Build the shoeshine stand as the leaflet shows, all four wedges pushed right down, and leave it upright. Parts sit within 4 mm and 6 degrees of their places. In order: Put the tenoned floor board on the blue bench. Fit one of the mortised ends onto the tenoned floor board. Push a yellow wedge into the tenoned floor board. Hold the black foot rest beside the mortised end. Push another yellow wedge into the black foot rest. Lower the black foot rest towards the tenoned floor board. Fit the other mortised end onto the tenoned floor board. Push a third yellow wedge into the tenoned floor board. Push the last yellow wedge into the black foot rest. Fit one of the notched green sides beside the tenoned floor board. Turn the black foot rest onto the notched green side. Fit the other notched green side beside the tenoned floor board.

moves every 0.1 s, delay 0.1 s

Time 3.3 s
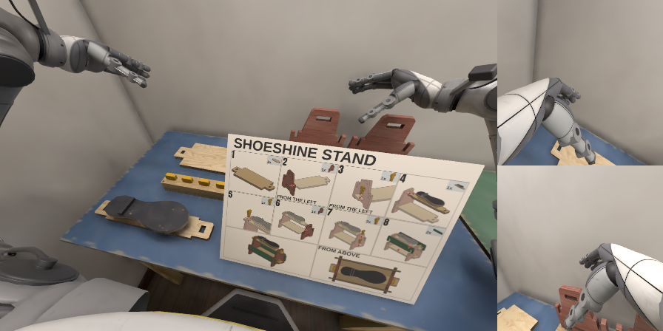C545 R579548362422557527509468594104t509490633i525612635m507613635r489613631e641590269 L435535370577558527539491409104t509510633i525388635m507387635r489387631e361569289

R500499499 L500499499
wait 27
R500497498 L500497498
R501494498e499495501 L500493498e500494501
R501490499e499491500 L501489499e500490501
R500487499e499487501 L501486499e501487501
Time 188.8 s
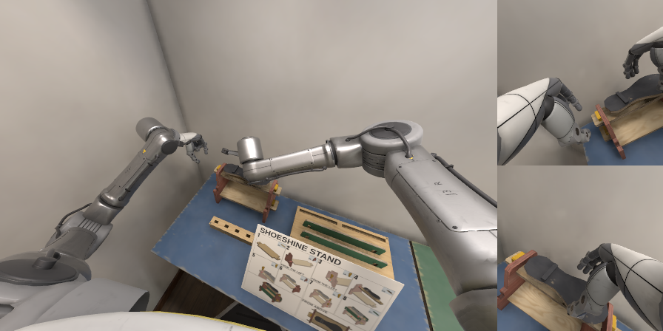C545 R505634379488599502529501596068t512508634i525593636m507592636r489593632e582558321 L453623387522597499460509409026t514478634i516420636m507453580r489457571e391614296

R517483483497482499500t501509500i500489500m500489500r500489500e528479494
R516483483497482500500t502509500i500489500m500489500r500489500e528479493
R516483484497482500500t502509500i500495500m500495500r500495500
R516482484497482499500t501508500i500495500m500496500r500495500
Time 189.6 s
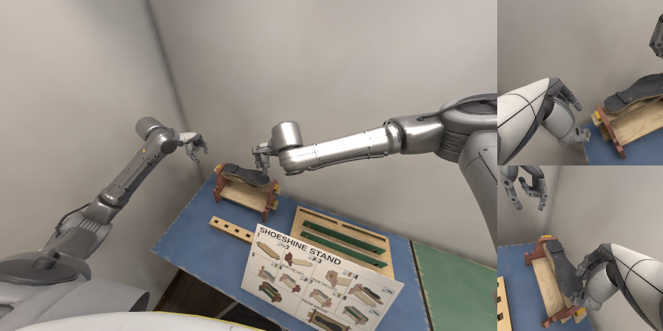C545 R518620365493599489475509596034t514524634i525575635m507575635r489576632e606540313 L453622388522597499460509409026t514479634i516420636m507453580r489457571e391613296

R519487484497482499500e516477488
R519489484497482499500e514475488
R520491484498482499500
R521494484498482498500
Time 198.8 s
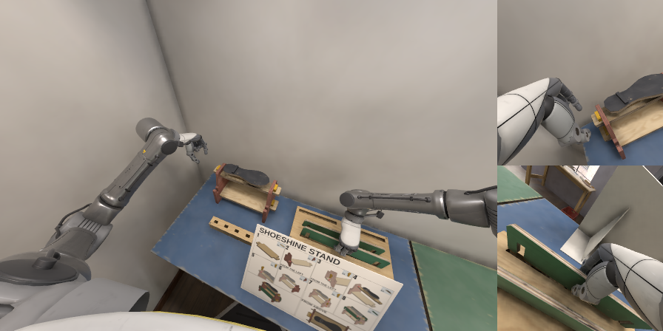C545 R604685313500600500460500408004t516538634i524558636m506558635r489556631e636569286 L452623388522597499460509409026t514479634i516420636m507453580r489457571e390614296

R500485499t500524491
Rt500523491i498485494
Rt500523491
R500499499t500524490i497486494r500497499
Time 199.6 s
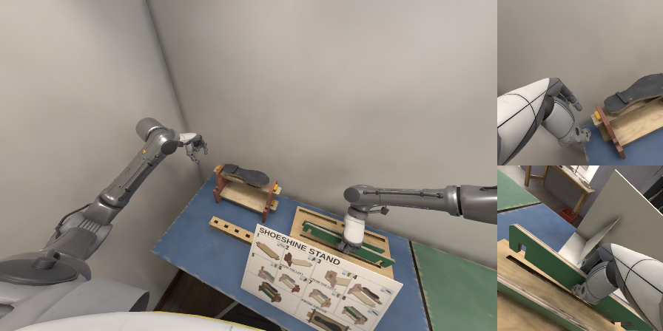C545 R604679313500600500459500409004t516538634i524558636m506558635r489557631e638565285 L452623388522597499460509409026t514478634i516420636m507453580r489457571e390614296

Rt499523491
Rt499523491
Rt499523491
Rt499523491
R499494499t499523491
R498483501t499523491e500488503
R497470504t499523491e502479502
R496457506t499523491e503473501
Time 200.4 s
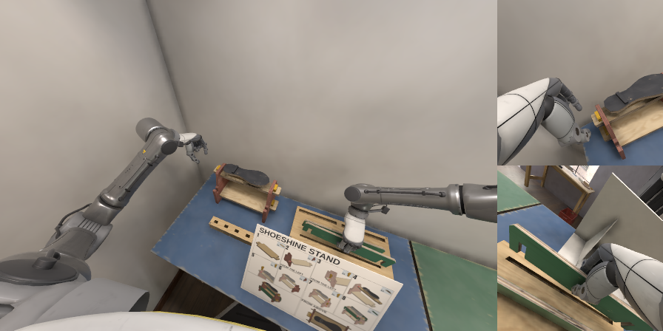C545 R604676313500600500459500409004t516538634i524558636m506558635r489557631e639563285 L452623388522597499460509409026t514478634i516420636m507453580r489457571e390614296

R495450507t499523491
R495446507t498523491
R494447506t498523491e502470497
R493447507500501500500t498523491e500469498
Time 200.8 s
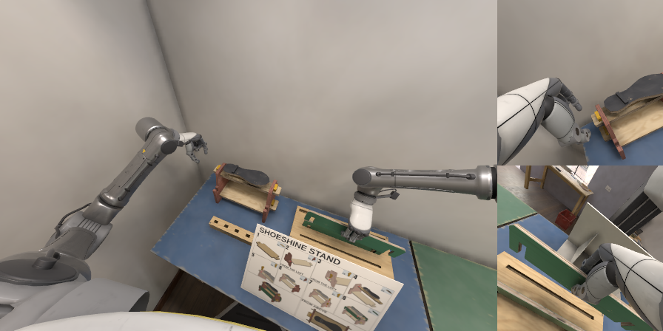C545 R602655316500600501459501409004t516538634i524558636m506558635r489557631e642549283 L452622388522597499460509409026t514479634i516420636m507453580r489457571e390614296

R492449508500505499500t498523491
R489455507499511497500t498523491
R487463506500515496500t498523491
R487472505500517496500t498523491
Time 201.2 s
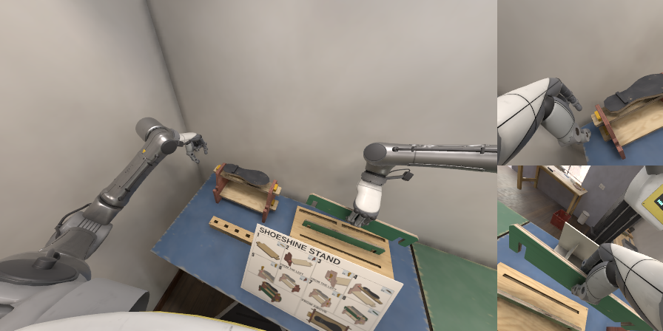C545 R598634320502600501452502412004t516538634i524558636m506558635r489557631e642537281 L452622388522597499460509409026t514479634i516420636m507453580r489457571e390614296

R487479504500518497500t498523491e498486499
R488483504501518496500t497523491
R488485503501518496500t497523491
R488487502501517497500t497523491
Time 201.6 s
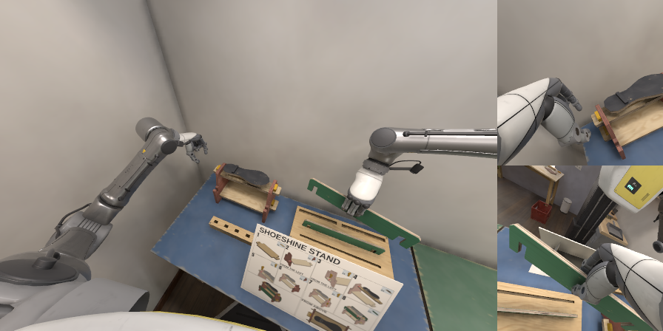C545 R593624322509600500431507428004t516538634i524558636m506558635r489557631e642530279 L452622388522597499460509409026t514479634i516420636m507453580r489457571e390614296

R488488503501517496500t497523491
R488489502501517496500t497523491
R489489503501517496500t497523491e498489499
R489489503501518496500t497523491e497488500
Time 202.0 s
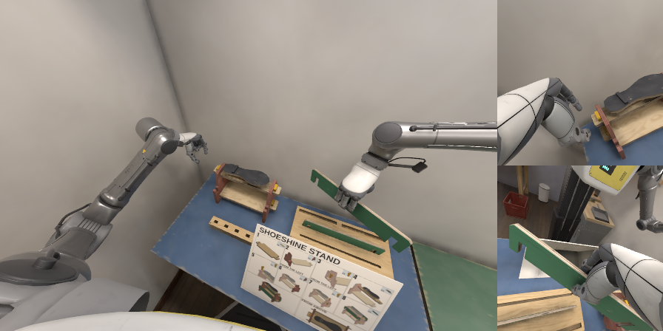C545 R588619324515599498415512448004t516538634i524558636m506558635r489557631e642526278 L452623388522597499460509409026t514478634i516420636m507453580r489457571e390614296

R488490503501518496500t497523491e497489500
R488490502502517497500t496523491e497490499
R489490503502517497500t496523491e496490500
R488491503501517496500t496523491
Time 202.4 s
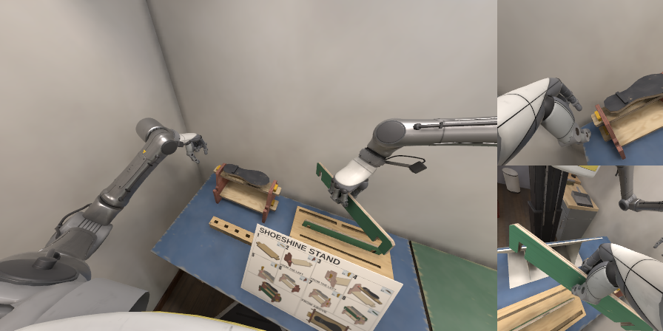C545 R583615326521598495406519473004t516538634i524558636m506558635r489557631e641521277 L452623388522597499460509409026t514478634i516420636m507453580r489457571e390614296

R488492503501517496500t496523491
R488492503502517497500t496523491
R489493503502517497500t496523491
R489494504501518496500t496523491m500495497e491488506
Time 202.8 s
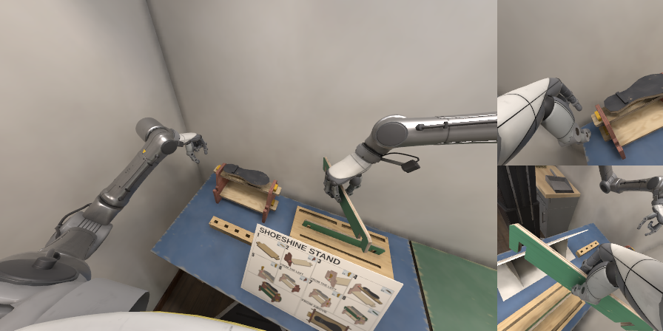C545 R578612327525596490403524498004t516538634i524558636m506558635r489557631e639516277 L452623388522597499460509409026t514479634i516420636m507453580r489457571e391614296

R488495504501518496500t496523491e489486507
R488495505502517497500t496523491e489488507
R488496505502517497500t495523491
R488497504502518497500t495523491
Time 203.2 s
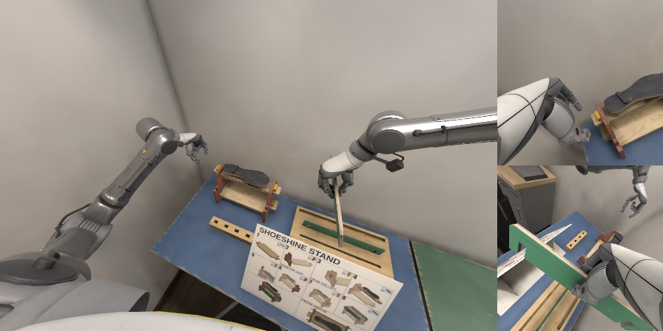C545 R573610330527595485408530524004t516538634i524558636m507558635r489557631e635510279 L452623388522597499460509409026t514478634i516420636m507453580r489457571e390614296

R488498505502518496500t495523491
R489499505501517497500t495523491
R488500505501517497500t495523491
R488501506502518497500t495523491e486494512
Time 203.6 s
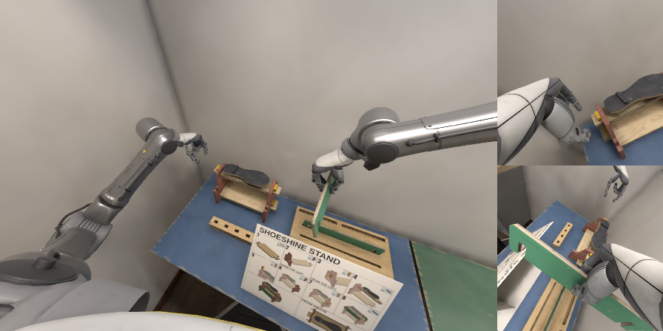C545 R568610332527594479419534548004t516538634i524558636m507558635r489557631e631506282 L452623388522597499460509409026t514479634i516420636m507453580r489457571e391614296

R488502506502518497500t495523491i498487495
R488503506502517497500t495523491
R489503507503517497500t495523491
R489504507503518497500t494522491
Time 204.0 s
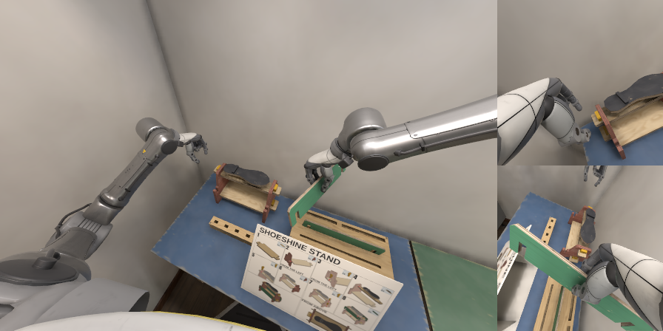C545 R563611336525593474436536568004t517538634i525558636m507558635r489557631e625504287 L452623388522597499460509409026t514479634i516420636m507453580r489457571e391614296

R488506507502518497500t494522491
R488507508502518498500t494522491
R488508508502518498500t494522491e484508518
R488509508503517497500t494522491e483508518
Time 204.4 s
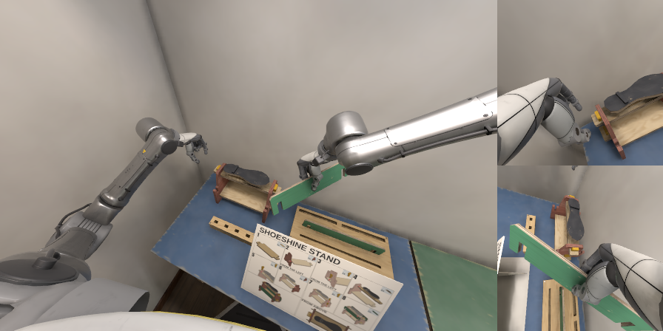C545 R557613339522593470459537583004t517538634i525558636m507558635r489557631e620507294 L452623388522597499460509409026t514479634i516420636m507453580r489457571e391614296

R487510508503517497500t494522491e482510519
R485511508503518498500t494522491e482512519
R483511508504517498500t494522491e479512520
R482512508504517498500t494522491
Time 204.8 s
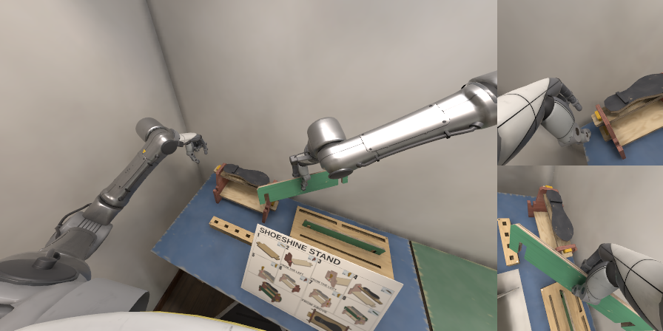C545 R551618344517593468484535592004t517538634i525558636m507558635r489557631e613511301 L452623388522597499460509409026t514478634i516420636m507453580r489457571e391614296

R479513508505517497500t494522491
R476514508506517497500t493522491
R471516508507516498500t493522491i498486494
R465518508508516498500t493522491e457522523
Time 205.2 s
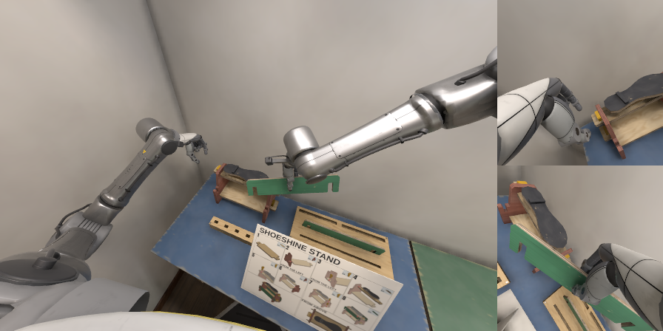C545 R540625349512595471513527595004t517538634i525558636m507558635r489557631e598520313 L452623388522597499460509409026t514478634i516420636m507453580r489457571e391614296

R460520507509514497500t493522491i497487494e451523522
R456522505510511497500t493523492i497489496e447528520
R453522503511507498500t493523492e446530516
R452521502512504498500t493522492i497488495e446527511
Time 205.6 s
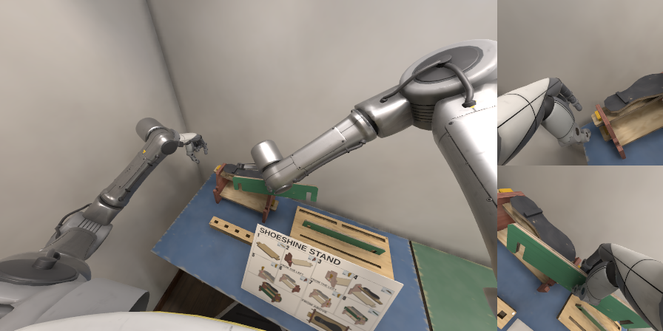C545 R524634352511597480531516594004t517538634i525558636m507558635r489557632e581527319 L453623388522597499460509409026t514478634i516420636m507453580r489457571e391614296

R452521501512502498500t493522491e444529507
R452521501512501498500t493522491e444531503
R454521503512501498500t493522491i498486494e447534499
R458523506511501498500t493522491
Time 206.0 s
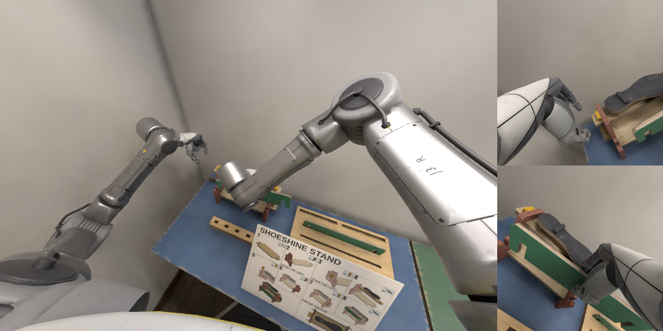C545 R503643354514599496536499593004t517538634i524558636m507558635r489557632e558539323 L453623387522597499460509409026t514478634i516420636m507453580r489457571e391614296

R469522511508500499500t493522491e470540495
R486519515505500500500t493522491i497489495e490540497
R498515517t493522492i497489496e504534498
R503512515t493522492e509530498
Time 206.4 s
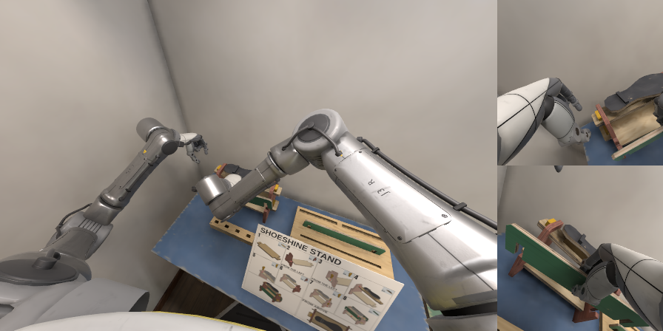C545 R490653360516598507537488592004t516538634i526557636m507558635r489557632e545555321 L453623388522597499460509409026t514479634i516420636m507453580r489457571e392614296

R503508511t493522492r500496498e507524498
R502503505t493522491
Rt493523491
Rt493522491
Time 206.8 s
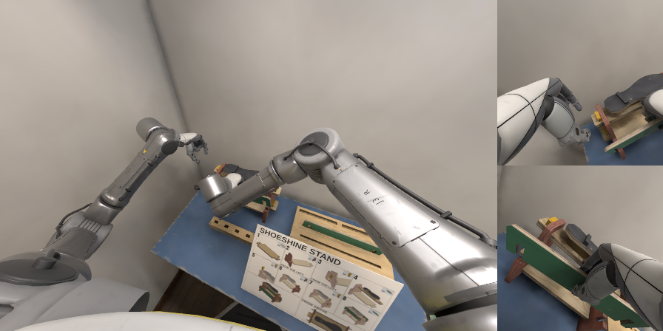C545 R489657365516598507537487592004t516538634i527557636m507558635r489557631e547564320 L453623387522597499460509409026t514478634i516420636m507453580r489457571e391614296

R502499499t493522491
Rt493522491
Rt492522492i496488495
R503499498t492522492
